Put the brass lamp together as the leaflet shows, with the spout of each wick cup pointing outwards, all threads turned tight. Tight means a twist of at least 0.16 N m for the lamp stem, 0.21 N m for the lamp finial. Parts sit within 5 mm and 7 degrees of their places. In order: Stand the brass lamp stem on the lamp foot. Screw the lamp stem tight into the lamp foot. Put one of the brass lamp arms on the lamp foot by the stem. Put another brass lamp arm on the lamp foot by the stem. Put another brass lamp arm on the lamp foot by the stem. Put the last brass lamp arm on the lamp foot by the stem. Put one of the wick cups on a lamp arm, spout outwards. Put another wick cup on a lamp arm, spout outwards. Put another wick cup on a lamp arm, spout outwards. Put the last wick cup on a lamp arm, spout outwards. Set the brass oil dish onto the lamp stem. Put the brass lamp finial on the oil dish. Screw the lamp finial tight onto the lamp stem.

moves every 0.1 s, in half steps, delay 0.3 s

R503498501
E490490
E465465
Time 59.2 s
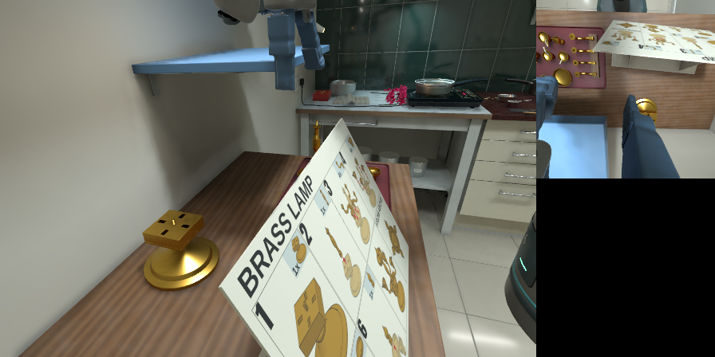C527 R508521371500600500443500418090e598432350

R504496499 E431431
E399399
E380380
E379379
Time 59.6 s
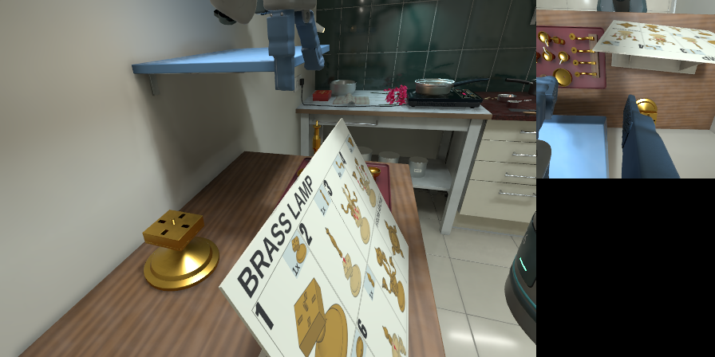C527 R508521371501600500443500418090e598433350

E397397
E431430
hold
hold
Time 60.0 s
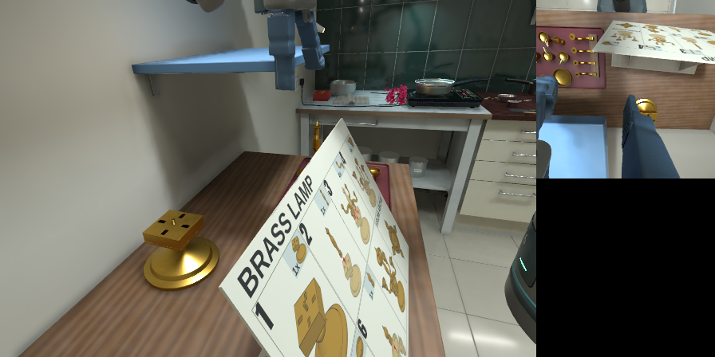C527 R508521370500600500443500418090e598433350

hold
hold
hold
hold
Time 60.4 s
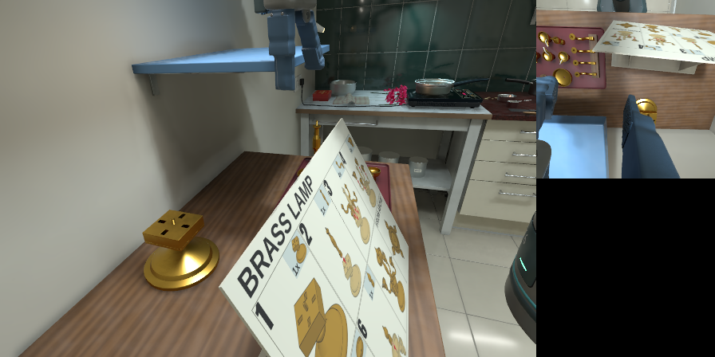C527 R508521370500600500443500418090e598433350

E500501
E511508
E536522
E569542
E603563
E630579
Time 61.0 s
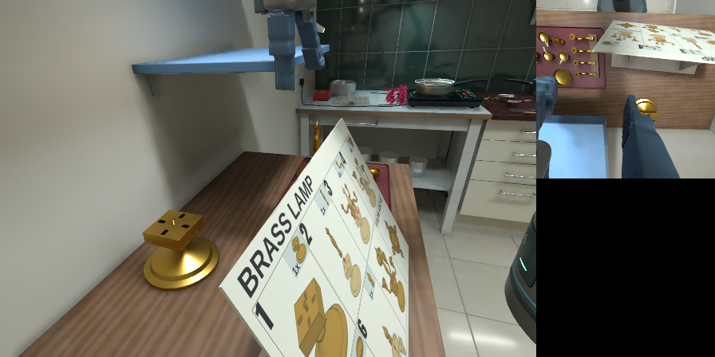C527 R508521370500600500443500418090e598433350

E647589
E651592
E642587
E622574
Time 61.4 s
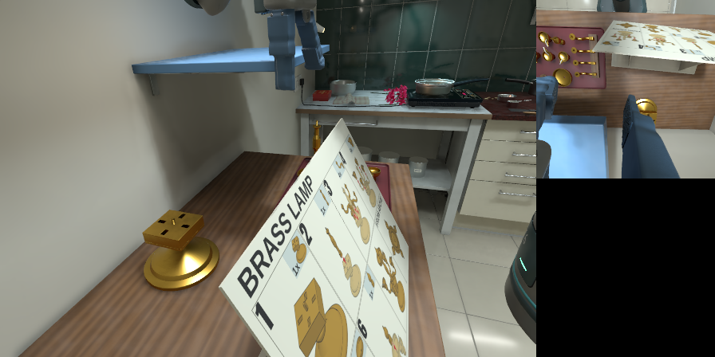C527 R508521370500600500443500418090e598433350

E591555
E554533
hold
hold
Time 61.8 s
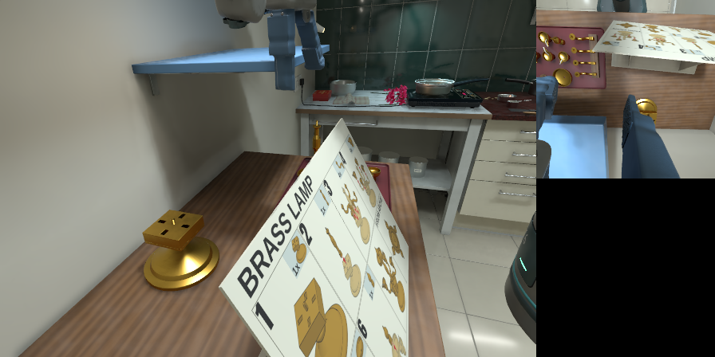C527 R508521370500600500443500418090e598433350

hold
hold
hold
hold
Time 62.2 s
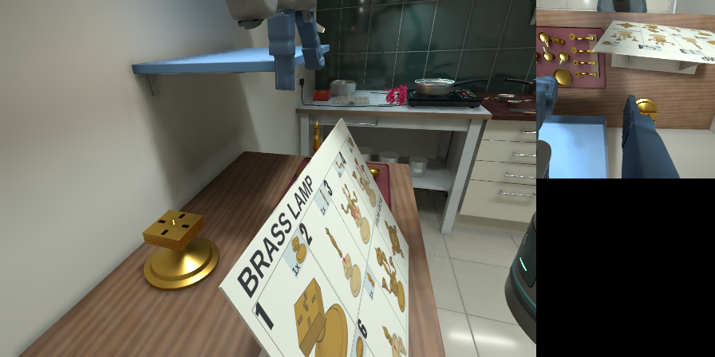C527 R508521370500600500443500418090e598433350

R501506487501504504500
R495518472503510508500
R486538451505516511500
R472552438506518515500
R456562441508512519500
R444562448507504520500
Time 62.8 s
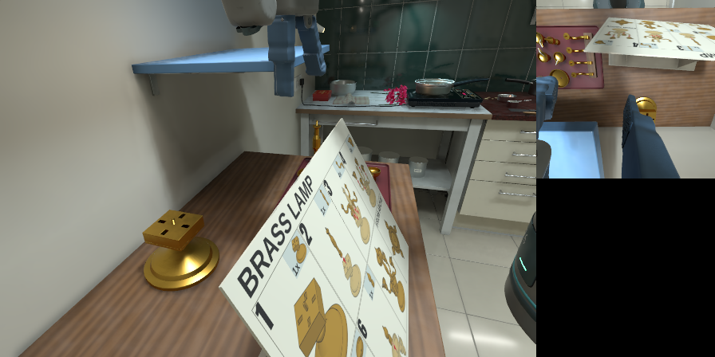C527 R506525365496600502438499421090e598432348

R430560465507494520500
R421558476510488520500
R413554488511482519500
R411552492512478518500
